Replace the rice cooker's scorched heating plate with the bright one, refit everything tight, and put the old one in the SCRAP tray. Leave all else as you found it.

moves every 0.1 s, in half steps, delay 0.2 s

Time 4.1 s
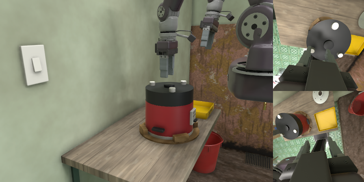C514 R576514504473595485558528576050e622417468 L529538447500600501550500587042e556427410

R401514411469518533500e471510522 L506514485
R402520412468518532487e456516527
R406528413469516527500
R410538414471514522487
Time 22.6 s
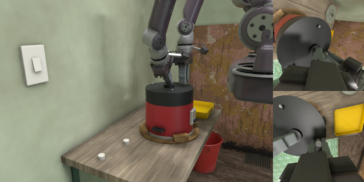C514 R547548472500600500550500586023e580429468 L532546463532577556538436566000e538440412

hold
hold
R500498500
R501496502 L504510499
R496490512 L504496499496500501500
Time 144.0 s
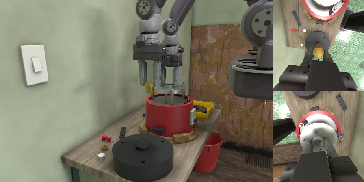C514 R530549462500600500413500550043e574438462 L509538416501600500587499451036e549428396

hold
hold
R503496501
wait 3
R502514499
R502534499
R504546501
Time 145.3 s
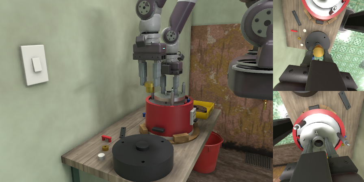C514 R530560462500600500413500550043e568445462 L509538416501600500587499451036e549428396

R504502499
R504498501
R503496501
R503478501
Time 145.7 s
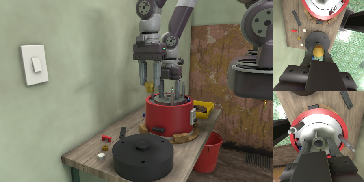C514 R530562462500600500414500551059e567446462 L509538416501600500587499451036e549428396

R501458502 L503496503
R501444508 L512492517
R498440520500500500495 L520488535
R492450540 L533490561
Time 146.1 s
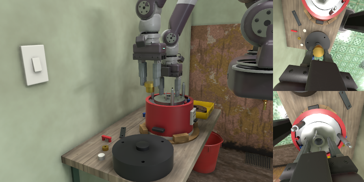C514 R530556462500600500414500551059e571441463 L509538417501600500587499451036e550427397

R486472559500500500493 L542494583
R480502580 L547502598
R475526597500500500497 L552508607
R474544601 L555516608
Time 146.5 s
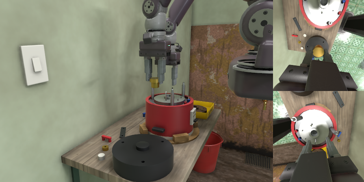C514 R528548472500600500414500551050e573439469 L516536430500600499587500451036e553428403

R474558601500500500496 L553524605
R477568596 L547534592
R478574592503500501497 L539540573
R478580587 L526542548
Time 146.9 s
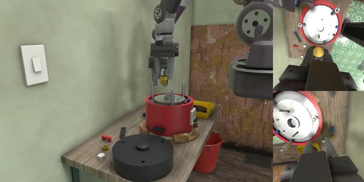C514 R522558493501600499414501551043e565451482 L527541452500600499587499451036e554433416

R478586581503500501497 L514538525
R481588570 L507524508
R485586558
R491570537
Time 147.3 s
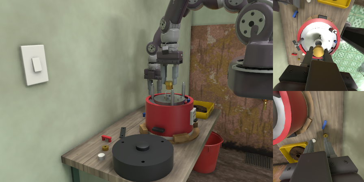C514 R518576511501600499414501551037e559469494 L532549461500600499587499451036e553438423

R497550518
R499526504
hold
R499500498501500502500
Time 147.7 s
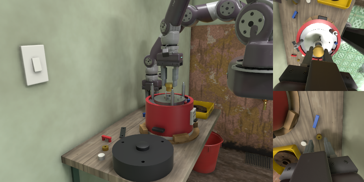C514 R516589519501600500414501551037e557480498 L532550461500600500587500451036e554438423

hold
hold
hold
hold
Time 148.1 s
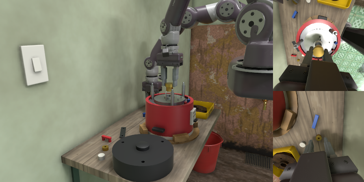C514 R516590519500600500414500551037e557480498 L532550461500600500587500451036e553438423

L501498496
R501496496
hold
L501498497
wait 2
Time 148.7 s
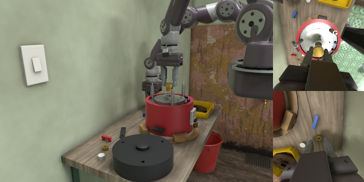C514 R516589518500600500414500551037e557480497 L532550461500600500587500451036e553438423

R499518498 L501516497
R499536498 L499532498
R500538500 L500532500
R500528500 L500520500
R501516497 L501510497
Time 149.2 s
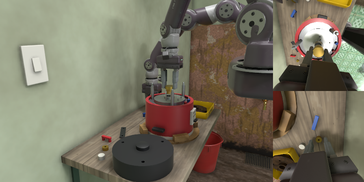C514 R516594518500600500414500551037e556485498 L531554461500600500587499451036e552441426

L503502497
hold
R502498499500500500462
R502498499
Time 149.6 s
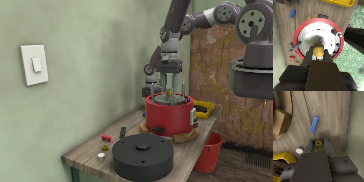C514 R515598518500600500414500551037e556487498 L531556461500600500587500451036e552442426

hold
hold
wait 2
L501508497
L501518497
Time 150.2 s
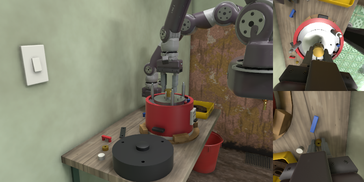C514 R516598518500600500414500551021e556487498 L531556461500600500587500451036e552442426

L501520497
L501514497500500500517
L501506497
hold
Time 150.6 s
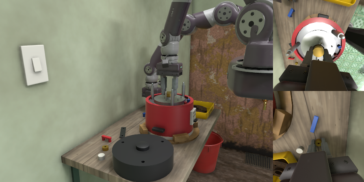C514 R516598518500600500414500551021e556487498 L531560461500600500587499451036e551444428

hold
L502496499
L500478500500498500500
L497458497500494500495
L479446494500480500500
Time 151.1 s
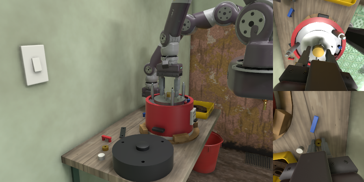C514 R516598518500600500414500551021e556487498 L531560461500600500587499451053e551444428

L455450492500466500493
L421466490500454500500
L395486488500448500496
L382510486500452500500
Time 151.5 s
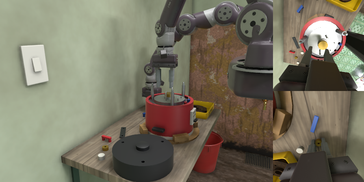C514 R516598518500600500414500551021e556488498 L522549460501600500596500471042e548439423

L381534484501460502500
L389560484501476502500
L401580486499490503500
L420598488
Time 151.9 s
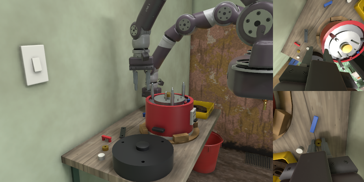C514 R515598518500600500414500551021e556487498 L500554458501600500600499499038e537445423

L438610491
L458616493
L473612496
L487590498
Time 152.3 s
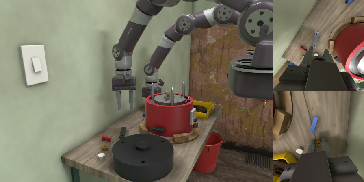C514 R515598518500600500414500551021e556487498 L483578456502600499600498501038e521470427

L497564499
L502534499
hold
hold
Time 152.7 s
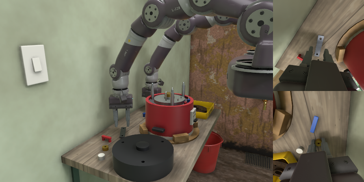C514 R515598518500600500414500551021e556487498 L481592456501600499600499501038e518483428

hold
L502514499
L503530497500498500500
L503534497
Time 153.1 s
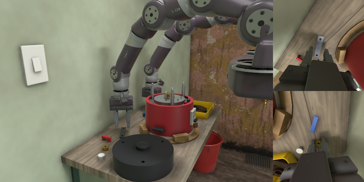C514 R516598518500600500414500551021e556487498 L481594456500600500600500501038e518484428

L502526499
L502514499
hold
hold
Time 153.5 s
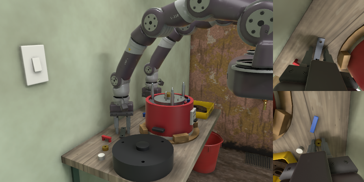C514 R515598518500600500414500551021e556487498 L482599456501600500600499502038e517489428

L501500497500500500462
hold
hold
L504500499
hold
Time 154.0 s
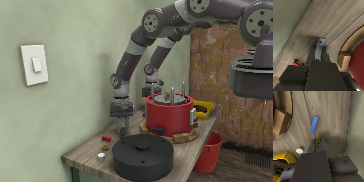C514 R515598518500600500414500551021e556487498 L482599456501600500600499502021e517489428

hold
L504486499
L504468499
L502442499503502501500
L506422500500504500500
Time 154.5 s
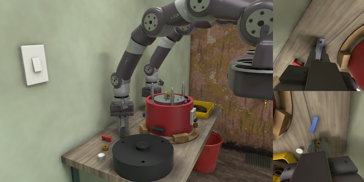C514 R515598518500600500414500551021e556487498 L482597456500600500600500502021e518486428

L513398500500506500500
L521382501500510500500
L533376504499512498500
L546378504497514499500
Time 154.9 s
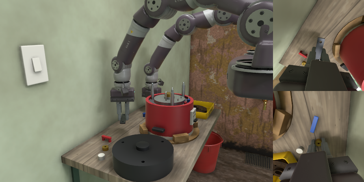C514 R515598518500600500414500551021e556487498 L484577456499600501600501497021e522468426

L561384505497518499500
L574392507499520498500
L590406510499524498500
L602422510499526498500
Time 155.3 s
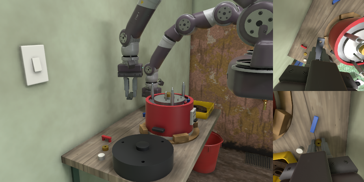C514 R515598518500600500414500551021e556487498 L496553457499600500599501485021e534448422

L613446511499530498500
L618468512499532498500
L607494511499530498500
L587516509499526498500
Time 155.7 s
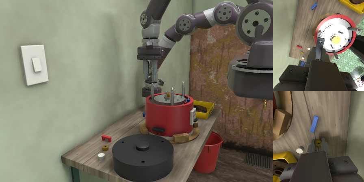C514 R516598518500600500414500551021e556487498 L518541460499600500594501465021e549436419

L559532506499520498500
L535536503499516498500
L515524501
hold
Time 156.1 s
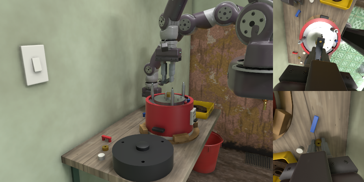C514 R516598518500600500414500551021e556488498 L531547461500600500587500451021e554436422

hold
hold
L501514497
L501528497
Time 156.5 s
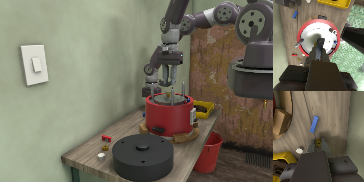C514 R516598518500600500414500551021e556487498 L532548461500600500587500450021e554437422

L501528497
L501518497
L501508497
hold
